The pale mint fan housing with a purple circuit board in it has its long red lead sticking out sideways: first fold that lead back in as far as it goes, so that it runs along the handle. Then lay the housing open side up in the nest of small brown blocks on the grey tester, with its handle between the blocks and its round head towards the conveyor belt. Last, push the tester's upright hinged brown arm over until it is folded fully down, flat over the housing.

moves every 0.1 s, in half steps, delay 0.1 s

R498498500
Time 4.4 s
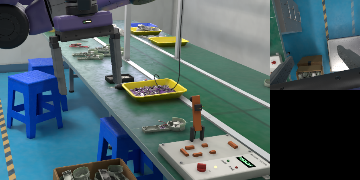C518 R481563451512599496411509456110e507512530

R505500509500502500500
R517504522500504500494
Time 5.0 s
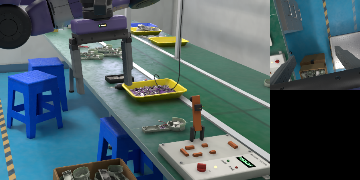C518 R491567464511599496408508461099e505517547

R556530585e473544599
R554532585500500500497e467550595
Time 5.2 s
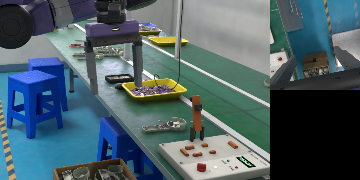C518 R497571474510599496407508463095e502522558

R550534586500496498500e460550594
R546536589499492496500e453546587
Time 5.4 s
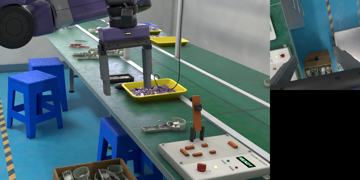C518 R503575483510599496408508462092e497527569

R544538587499488496500e445538588
R540540587497484496496e433512584
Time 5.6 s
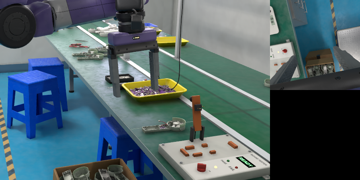C518 R507580493511599495410508458092e491532578

R538542590497482494500e427516583
R537542590497478492500e427532575
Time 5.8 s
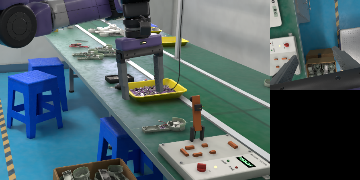C518 R512584503513599495413509452088e483533587

R532544588495474493500e425544569
R528546589495472493497
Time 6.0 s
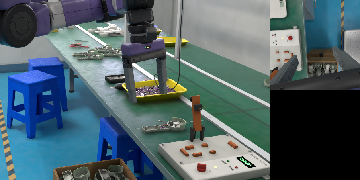C518 R516590513516599494418510443088e475538595

R526548589495468491500
R524548588494466489500
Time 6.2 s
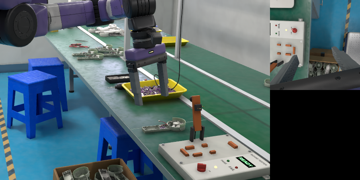C518 R519595523520598494426511434085e466544601

R520546586495464491500
R517544580495464491500
